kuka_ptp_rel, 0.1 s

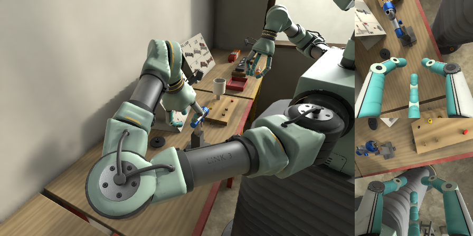R joints 78 61 -45 130 -111 120 -30, 363 -225 280, 10 37 -92, -47 -80 -37, 34, tips 0 -25 146, 22 13 146, -21 12 147. L joints 90 67 -61 130 -102 108 -126, 361 234 283, 10 -38 -92, -93 -36 5, 35, tips 0 26 147, 22 -13 147, -22 -12 147. Torso joints 400. Base. Camera 4 616 644, 59 -57 -57, -72 -69 -6

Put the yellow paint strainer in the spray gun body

R: PTP_REL {A1 0.10, A2 -2.73, A3 -3.64, A4 -3.74, A5 -4.06, A6 0.59, A7 1.89}
R: GRIP(27.4)
R: SET_middle({middle_x 1.0, middle_y -0.1, middle_z -0.4})
L: GRIP(35.2)
